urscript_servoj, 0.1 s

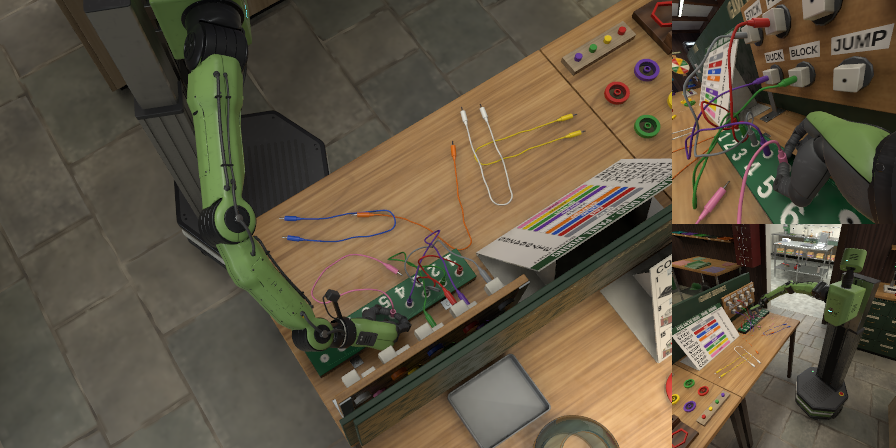R joints -35 76 48 46 129, 347 -652 854, 44 53 -72, 80 -60 4, 1, tips 18 35 106, 19 57 108, 7 45 63, -10 43 56. Torso joints 674. Base. Camera 256 -1074 2512, 0 36 -93, 99 -14 -6
servoj([-0.6055, 1.3200, 0.8358, 0.8038, 2.2519])
rq_move(252)
set_thumb([0.018, 0.035, 0.106])
set_index([0.019, 0.057, 0.108])
set_middle([0.007, 0.045, 0.063])
set_ring([-0.010, 0.043, 0.056])
set_torso([0.674])
set_base([0.000, 0.000, 0.0000])

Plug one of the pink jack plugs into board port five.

servoj([-0.6034, 1.3147, 0.8433, 0.7930, 2.2490])
rq_move(255)
set_thumb([0.018, 0.037, 0.105])
set_index([0.019, 0.055, 0.106])
set_ring([-0.010, 0.043, 0.057])
set_base([0.000, 0.000, 0.0004])
